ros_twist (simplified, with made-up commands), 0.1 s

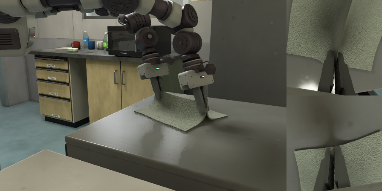R 656 -371 879, 16 -32 -94, -90 -44 0, 5. L 573 -185 880, 15 -33 -93, -90 -43 0, 5. Camera 270 -1112 1153, 24 94 -25, 97 -25 -1

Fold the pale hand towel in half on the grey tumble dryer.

right_twist: {linear: {x: 0.038, y: 0.025, z: 0.159}, angular: {x: 0.00, y: 0.00, z: 0.00}}
right_gripper: {position: 0.000}
left_twist: {linear: {x: 0.032, y: 0.022, z: 0.161}, angular: {x: 0.00, y: 0.00, z: 0.00}}
left_gripper: {position: 0.005}
